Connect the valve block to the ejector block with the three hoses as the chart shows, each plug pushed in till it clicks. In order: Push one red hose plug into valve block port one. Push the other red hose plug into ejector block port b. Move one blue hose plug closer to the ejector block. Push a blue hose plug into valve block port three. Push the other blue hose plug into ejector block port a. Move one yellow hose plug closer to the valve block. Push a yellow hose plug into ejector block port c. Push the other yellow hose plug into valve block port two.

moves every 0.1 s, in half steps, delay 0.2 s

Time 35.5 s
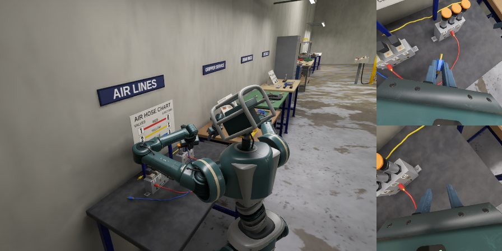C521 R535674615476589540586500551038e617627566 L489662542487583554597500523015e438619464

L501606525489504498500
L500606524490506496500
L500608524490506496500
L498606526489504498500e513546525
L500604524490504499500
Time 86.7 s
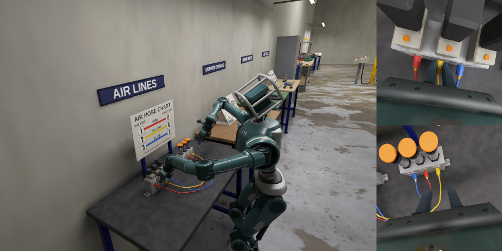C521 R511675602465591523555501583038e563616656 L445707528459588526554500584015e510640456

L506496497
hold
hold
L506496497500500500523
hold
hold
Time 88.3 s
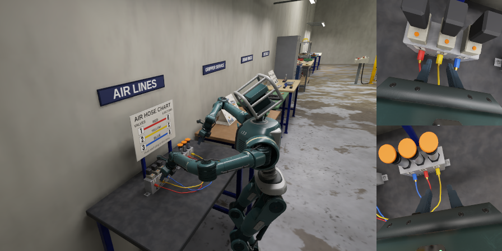C521 R511675602465591523555501583038e563616656 L450695525458587527554500584038e514634446

L532438480
L523452486
L517466491500500497500
L510480492
L504490496
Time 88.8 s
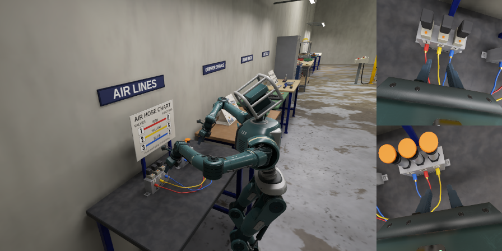C521 R511675602465591523555501583038e563616656 L458679519458587527554500584038e519627439

hold
hold
hold
hold
hold
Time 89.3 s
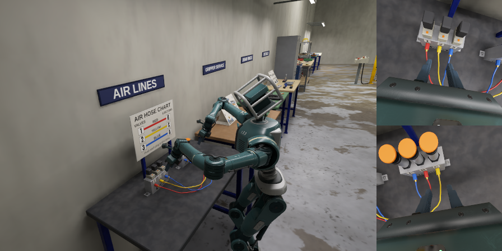C521 R511675602465591523555501583038e563616656 L459677519459587527554500584038e519626439

hold
hold
hold
hold
hold
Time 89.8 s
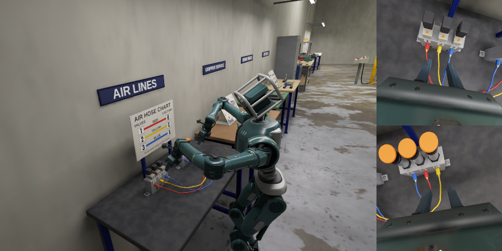C521 R511675602465591523555501583038e563616656 L459677519459587527554500584038e519626439

done
